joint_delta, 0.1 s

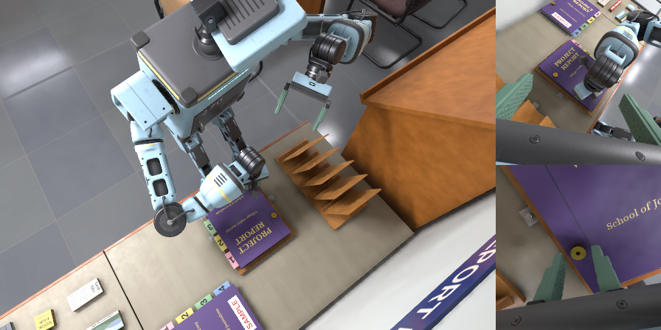R joints 78 31 -79 123 -117 99 112, 346 -93 65, 1 0 -100, -42 -91 0, 33. L joints 109 48 -59 129 -80 64 17, 383 56 400, 20 -74 -65, -94 -34 9, 110. Torso joints 457. Base. Camera 672 -401 1195, -32 28 -90, 69 72 -2

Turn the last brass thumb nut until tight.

R521526511540489505481507 L500499500500499500501500 B500500500
